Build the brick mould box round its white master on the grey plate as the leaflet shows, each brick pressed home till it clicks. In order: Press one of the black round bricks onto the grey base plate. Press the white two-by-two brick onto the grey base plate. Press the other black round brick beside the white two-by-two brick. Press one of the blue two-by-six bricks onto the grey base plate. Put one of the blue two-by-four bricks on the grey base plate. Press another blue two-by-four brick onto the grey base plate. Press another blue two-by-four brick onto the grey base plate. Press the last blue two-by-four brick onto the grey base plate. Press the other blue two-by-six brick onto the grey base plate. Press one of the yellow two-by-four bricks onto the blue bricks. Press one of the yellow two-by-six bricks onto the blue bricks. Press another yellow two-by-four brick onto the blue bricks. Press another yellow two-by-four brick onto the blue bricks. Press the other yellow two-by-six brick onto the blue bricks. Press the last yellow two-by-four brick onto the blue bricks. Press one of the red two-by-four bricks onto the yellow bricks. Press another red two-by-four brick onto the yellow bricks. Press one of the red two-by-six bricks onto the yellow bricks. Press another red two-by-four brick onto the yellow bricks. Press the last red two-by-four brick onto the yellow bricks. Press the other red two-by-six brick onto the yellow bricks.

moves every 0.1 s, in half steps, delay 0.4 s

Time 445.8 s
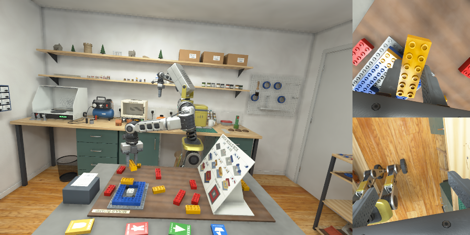C511 R464529666500600500499500600110e528495692 L449612450500600501590499544031e520543448

L492548462498528501500
L494536484499518502500
L499524496500510500500
hold
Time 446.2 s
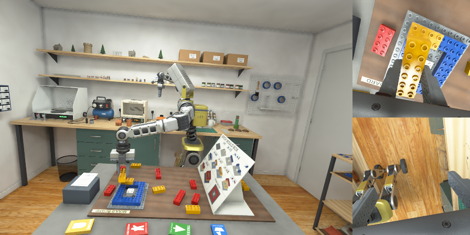C511 R464529666500600500499500600110e528496692 L445618430501600501599499513031e512545449

hold
hold
L500506500
L500512500
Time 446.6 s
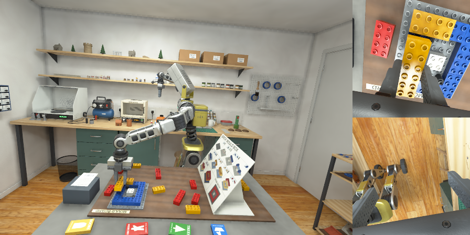C511 R464529666500600500499500600110e528496692 L445624428500600500600499504031e509546450

L502516501
L502520501
L500520500
L498516499
L499512502
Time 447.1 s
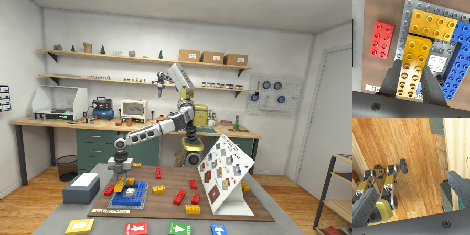C511 R464529666500600500499500600110e528496692 L445625428500600500600500504031e509546450

L501508502
L499508502
L500510500
L500516500
